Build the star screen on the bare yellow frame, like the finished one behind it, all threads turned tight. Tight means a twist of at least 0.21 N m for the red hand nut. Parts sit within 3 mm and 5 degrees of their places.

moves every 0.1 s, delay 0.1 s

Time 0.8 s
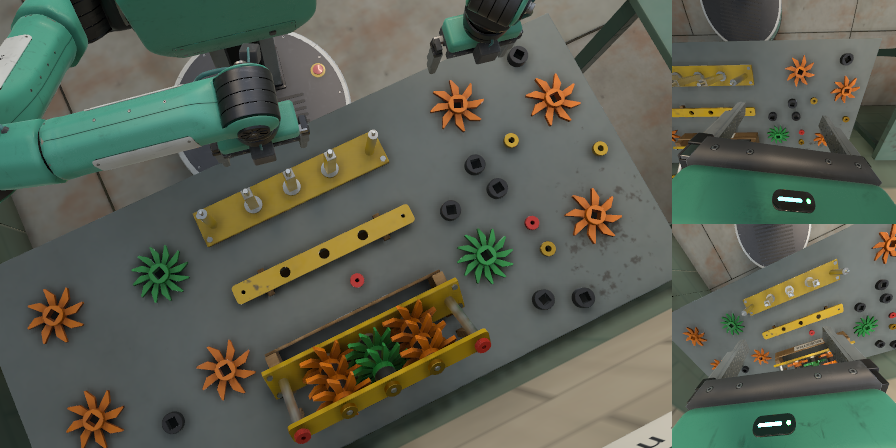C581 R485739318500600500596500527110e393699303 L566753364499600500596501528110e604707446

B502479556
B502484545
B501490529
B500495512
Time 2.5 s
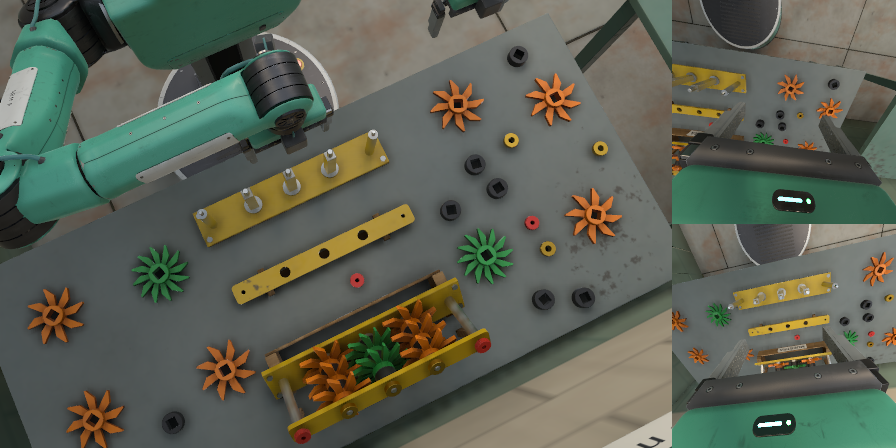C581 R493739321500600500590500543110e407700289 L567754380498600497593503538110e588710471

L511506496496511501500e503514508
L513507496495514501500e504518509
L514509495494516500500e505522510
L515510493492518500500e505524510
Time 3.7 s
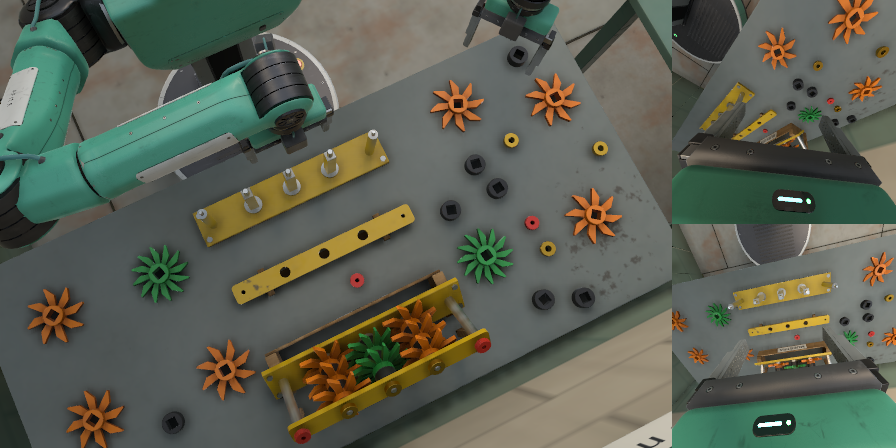C581 R493739321500600500590500543110e407700289 L585770367489594468582490444110e597743473

L503519469490536488500e512524481
L500518466490537486500
L498516465490536485500e511520475
Re500500500 L496514464491536484500e510514473
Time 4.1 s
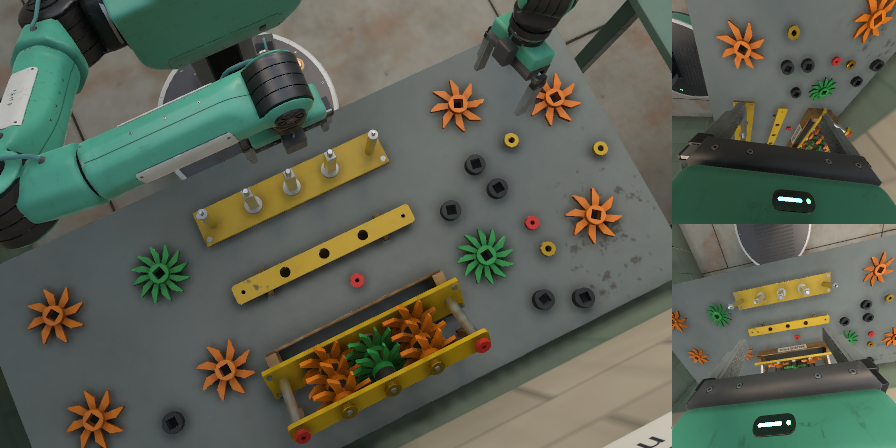C581 R493739321500600500590500543110e407700289 L586777353487591460538468413110e603753463

L493512463491537482500e510510471
L491510459491541479500e511506465
Re500498501 L490509461493538479500e509501467
Re499499501 L490508465494535479500e507497470
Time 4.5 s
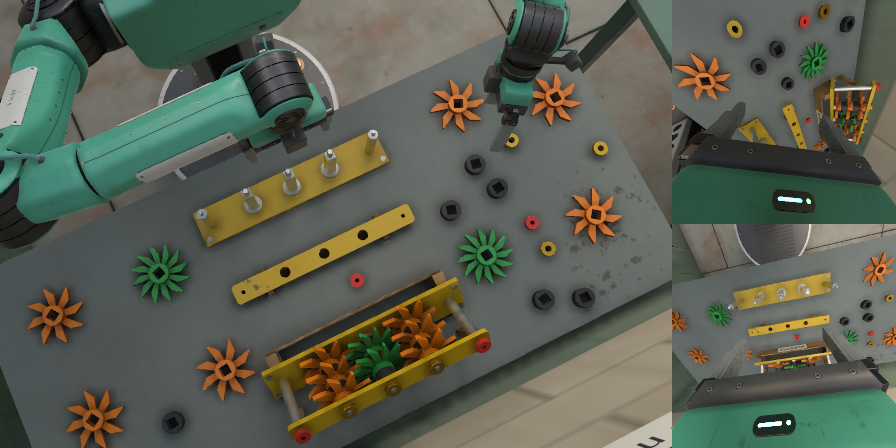C581 R493739321500600500590500543110e407699289 L583782338490589456479455413110e607756450

L490505468494534479500e506495471
L490503469495533479500e505493472
Re500498500 L491503471496530480500e503490474
Re500499501 L492502474497527480500e502488477
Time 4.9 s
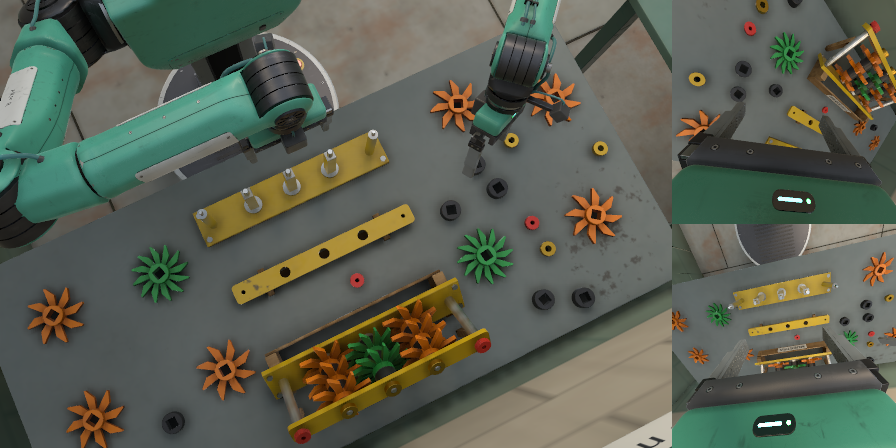C581 R493739321500600500590500543110e407699290 L580783327494589454434462435110e609754440

L493500477497525481500e501489479
L494499480498523483500e500487481
L496499483499520484500e500489484
L497499485499517486500e499489485
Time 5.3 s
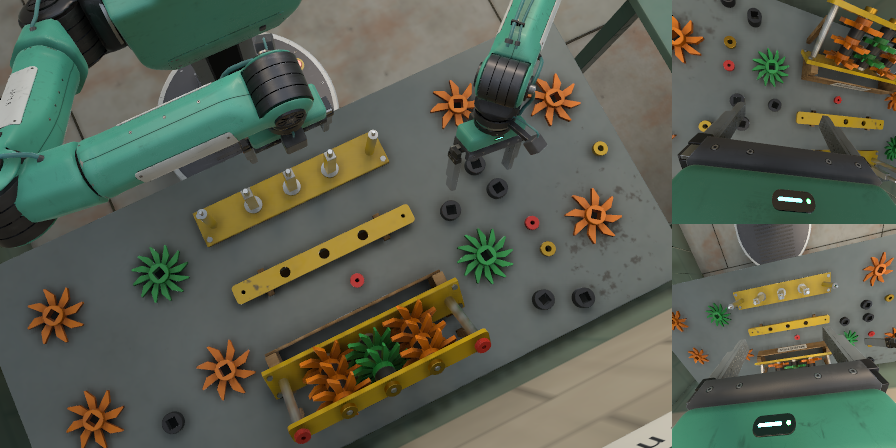C581 R493739321500600500590500543110e407699290 L577783317502587452406485468110e609748429

L497499488500514489500e499490488
L498499490500510491500e499490491
L498500493500507493500
L499500495500505496500
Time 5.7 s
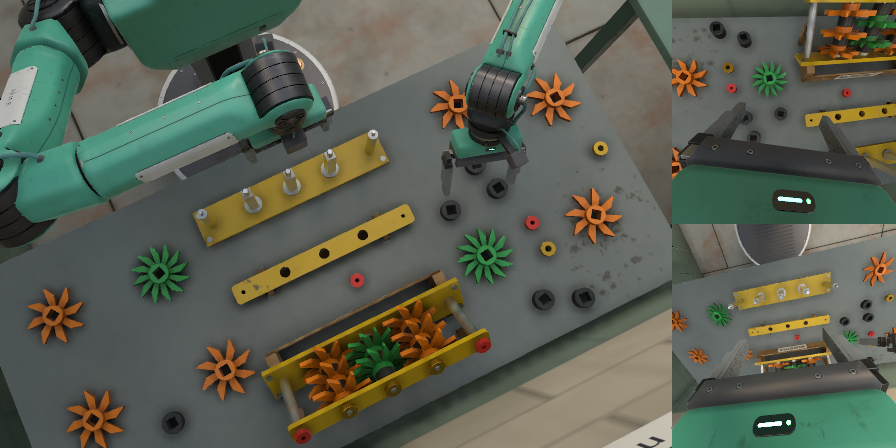C581 R493739321500600500590500543110e407699290 L576783313507587451401499484110e609744425

hold
hold
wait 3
L499501498
L498501498
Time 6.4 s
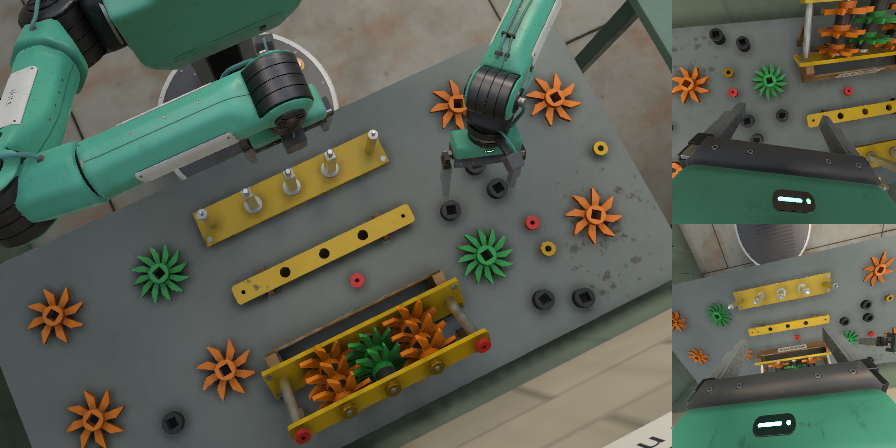C581 R493739321500600500590500543110e407699290 L576783313506587451401500486110e609744424

hold
hold
hold
R501501502504501497460
R504501506509502493460
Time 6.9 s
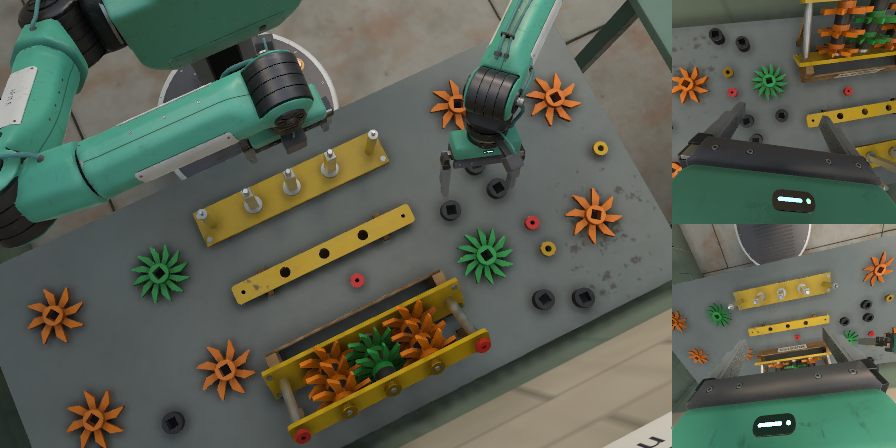C581 R493739321500600501591500542110e406700289 L576783313506587451401500486110e609744424

R507499509515503490460
R509496512519504486470
R511491514522506484500
R513486513524508482500
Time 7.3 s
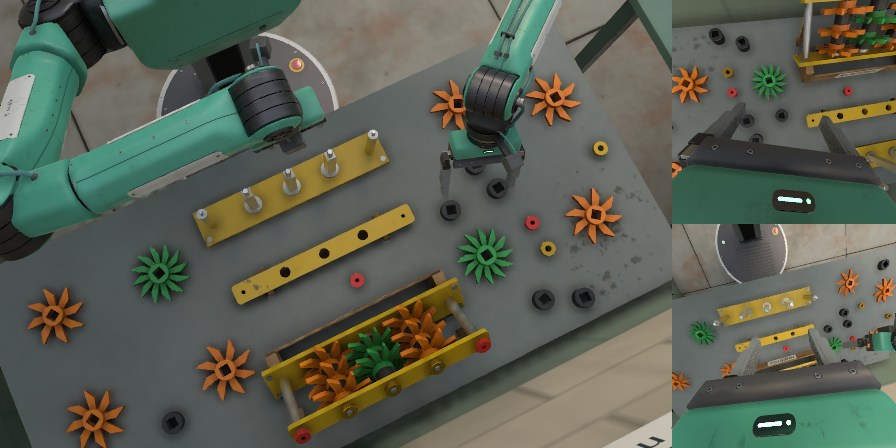C581 R497738326517596523591476535070e401709284 L576783313506587451401500486110e609744424

R513480510525509481500
R513476506525510481500
R512472501525511482500e478526491
R511469496525513482500e477525493
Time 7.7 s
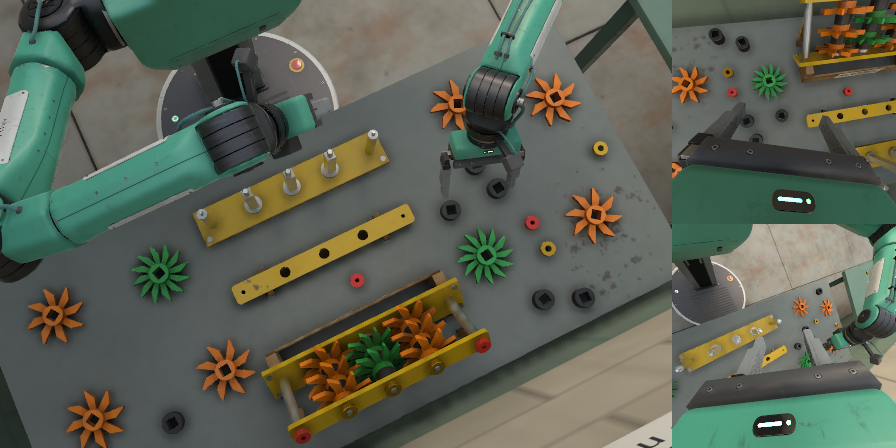C581 R502728331545574550583444508057e393721278 L576783312506587451401500486110e609744424

R508466489524514482500
R506464482524515483500
R505464475524516484500
R503464470524517484500
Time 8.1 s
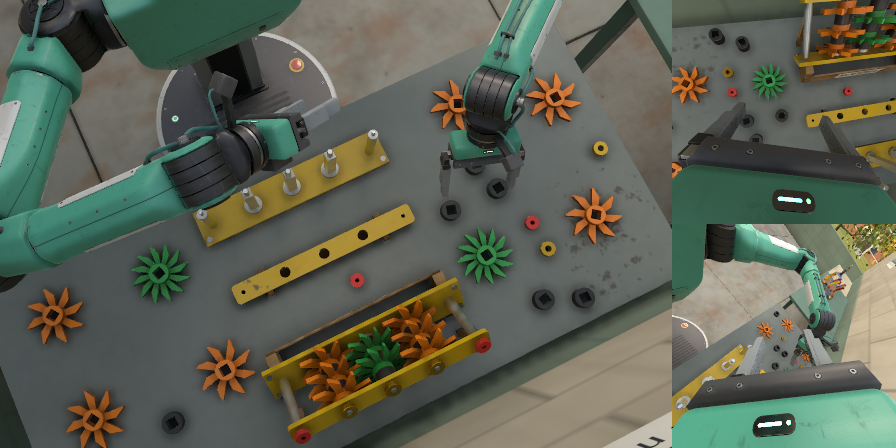C581 R506713326571540558564430469057e383731276 L576783312506587451401500486110e609744424

R499466463524518485500
R495468457524519486500e470512504
R491471451524520486500e467506507
R488475446523521487500e466503509
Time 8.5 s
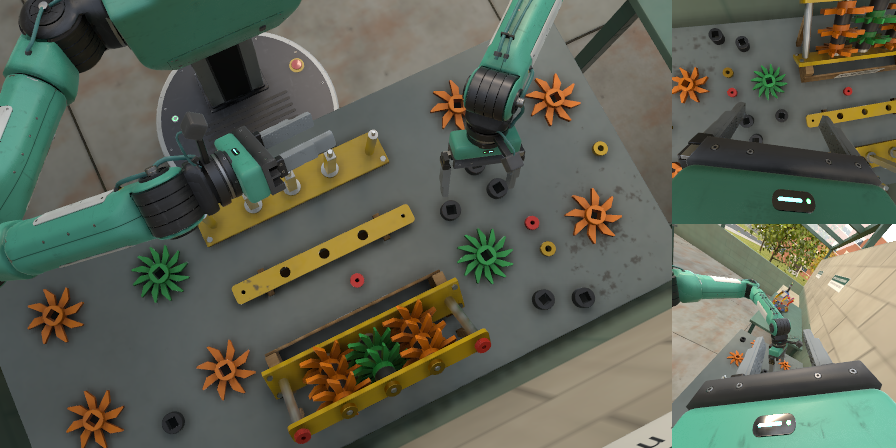C581 R506699310590504543536437431057e371737278 L576783312506587451401500486110e609744424

R483481442523522488500e463496513
R480486439523523489500
R475491437523523490500
R470497435523523491500
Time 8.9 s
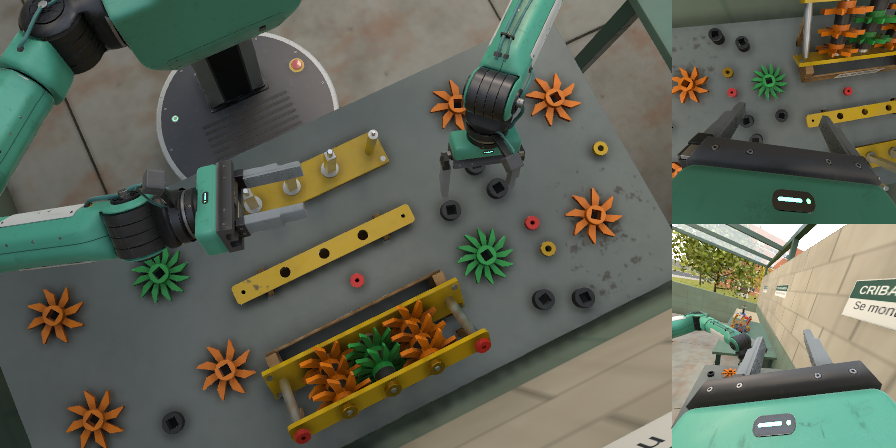C581 R499691285597479509500463407057e355731284 L576783312506587451401500486110e609744424

R465505435523524492500
R460512434523525493500
R455519435524525495500
R452526437524525496500
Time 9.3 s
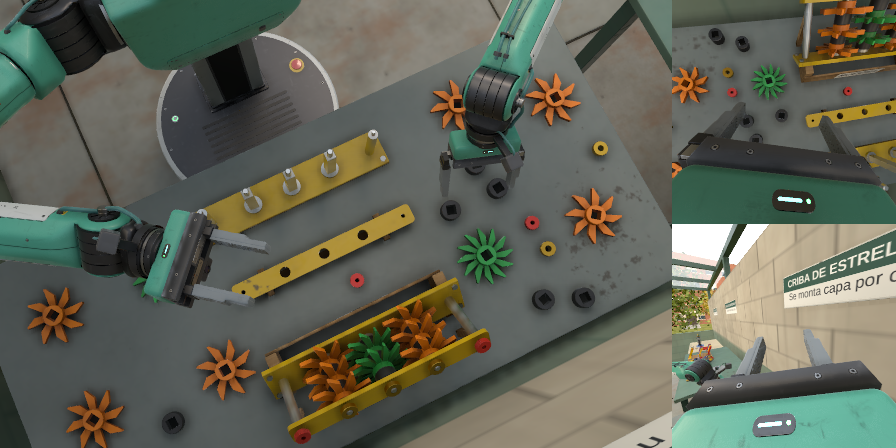C581 R483694258590473467465497406057e342717297 L576783313506587451401500486110e609744424

R448533442524525498500
R445539447524526499500e482496518
R442544455524525499500e479517509
R439552460524525500500e478530504
